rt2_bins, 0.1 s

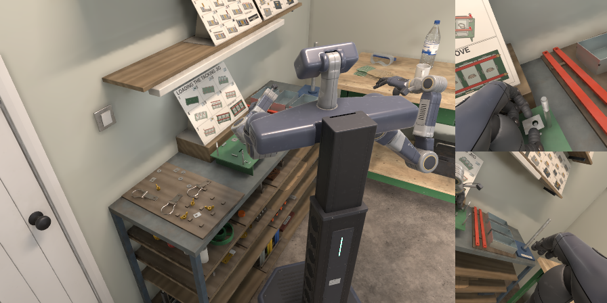R 331 -430 311, 47 12 -88, 85 22 48, 96, tips 15 -12 123, 21 106 124, 4 106 125, -13 107 122, -28 104 102. L 747 26 78, 28 -29 -92, -73 -68 0, 9, tips 18 -30 107, 18 -62 109, 6 -45 63, -10 -42 56, -22 -42 51. Base. Camera -910 492 1038, 81 -13 -57, -21 -98 -7

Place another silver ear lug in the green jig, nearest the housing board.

0 128 128 128 128 128 128 0 128 128 128 128 128 128 128 128 128 128 128 128 128 128 128 128 129 126 128 128 128 255 128 128 128 128 128 128 128 128 128 128 128 128 128 128 128 128 128 128
